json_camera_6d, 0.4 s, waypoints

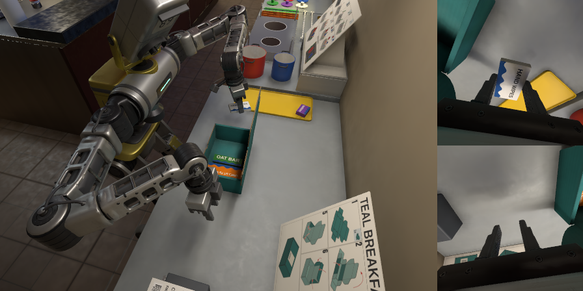R -19 176 686, 20 69 69, 25 -72 65, 36. L 85 -163 1018, 21 62 76, -20 -73 65, 49. Base. Camera 753, 0 -67 -74
{"right": {"position": [-0.019, 0.176, 0.686], "rotation": [-0.948, -0.038, 0.316, 0.245, -0.721, 0.648], "gripper": 0.036}, "left": {"position": [0.085, -0.163, 1.018], "rotation": [-0.958, 0.287, 0.029, -0.200, -0.733, 0.651], "gripper": 0.049}, "base": [0.000, 0.000, 0.000]}

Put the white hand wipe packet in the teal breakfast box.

{"right": {"position": [-0.019, 0.176, 0.685], "rotation": [-0.948, -0.038, 0.317, 0.245, -0.722, 0.647], "gripper": 0.036}, "left": {"position": [0.050, -0.056, 0.921], "rotation": [-0.956, -0.006, 0.295, 0.206, -0.729, 0.653], "gripper": 0.047}, "base": [0.000, 0.000, 0.000]}
